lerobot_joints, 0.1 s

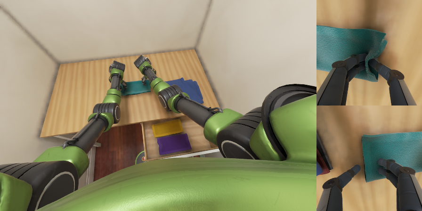R joints -18 44 42 -29 -95 -70, 685 -58 861, 4 17 -98, 2 99 17, 40, tips 0 -29 146, 12 28 147, -12 28 147. L joints -9 39 48 -31 -90 -82, 692 161 847, 3 -16 -99, 4 99 -16, 3, tips 0 8 146, 12 -13 146, -12 -11 147. Torso joints 658. Base. Head -12 64. Camera 97 -12 1642, 43 -9 -90, -21 -98 0
{"right_j1.pos": -18.1, "right_j2.pos": 43.9, "right_j3.pos": 42.2, "right_j4.pos": -29.0, "right_j5.pos": -94.7, "right_j6.pos": -69.9, "right_grip.pos": 31, "right_thumb_x.pos": 0.0, "right_thumb_y.pos": -28.8, "right_thumb_z.pos": 145.7, "right_index_x.pos": 11.5, "right_index_y.pos": 27.9, "right_index_z.pos": 146.9, "right_middle_x.pos": -11.5, "right_middle_y.pos": 27.8, "right_middle_z.pos": 146.8, "left_j1.pos": -9.0, "left_j2.pos": 39.1, "left_j3.pos": 48.5, "left_j4.pos": -31.0, "left_j5.pos": -89.8, "left_j6.pos": -81.5, "left_grip.pos": 2, "left_thumb_x.pos": 0.0, "left_thumb_y.pos": 7.9, "left_thumb_z.pos": 145.5, "left_index_x.pos": 11.5, "left_index_y.pos": -12.8, "left_index_z.pos": 146.3, "left_middle_x.pos": -11.5, "left_middle_y.pos": -11.1, "left_middle_z.pos": 146.8, "t1.pos": 658.0, "forward.pos": 0.0, "left.pos": 0.0, "turn_left.pos": 0.0, "pan.pos": -12.1, "tilt.pos": 63.9}

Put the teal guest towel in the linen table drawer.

{"right_j1.pos": -17.3, "right_j2.pos": 43.8, "right_j3.pos": 40.5, "right_j4.pos": -27.0, "right_j5.pos": -92.5, "right_j6.pos": -69.1, "right_grip.pos": 32, "right_thumb_x.pos": 0.0, "right_thumb_y.pos": -29.1, "right_thumb_z.pos": 145.8, "right_index_x.pos": 11.5, "right_index_y.pos": 28.0, "right_index_z.pos": 147.2, "right_middle_x.pos": -11.5, "right_middle_y.pos": 27.7, "right_middle_z.pos": 146.9, "left_j1.pos": -9.0, "left_j2.pos": 39.1, "left_j3.pos": 48.4, "left_j4.pos": -31.0, "left_j5.pos": -89.8, "left_j6.pos": -81.5, "left_grip.pos": 0, "left_thumb_x.pos": 0.0, "left_thumb_y.pos": -5.6, "left_thumb_z.pos": 139.1, "left_index_x.pos": 11.5, "left_index_y.pos": -3.8, "left_index_z.pos": 143.3, "left_middle_x.pos": -11.5, "left_middle_y.pos": -0.3, "left_middle_z.pos": 142.9, "t1.pos": 658.0, "forward.pos": 0.1, "left.pos": 0.1, "turn_left.pos": 0.0, "pan.pos": -12.1, "tilt.pos": 64.0}
